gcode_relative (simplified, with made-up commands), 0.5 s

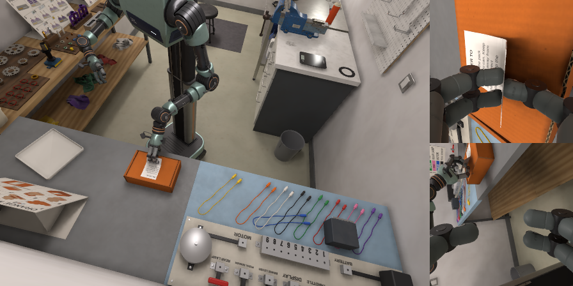R 317 -194 1035, 20 87 -45, 8 -47 -88, 40, tips 0 -29 130, 12 28 131, -12 28 131. L 450 353 948, 57 29 -77, -68 -35 -64, 0, tips 0 8 130, 12 -5 131, -12 -5 130. Base. Camera 720 847 1914, -48 -29 -83, -64 76 10

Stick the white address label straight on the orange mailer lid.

T1 G91 G1 X-0.4 Y-0.2 Z0.1 A0.0 B0.0 C0.0 S39.7
T2 G91 G1 X-1.4 Y0.0 Z0.5
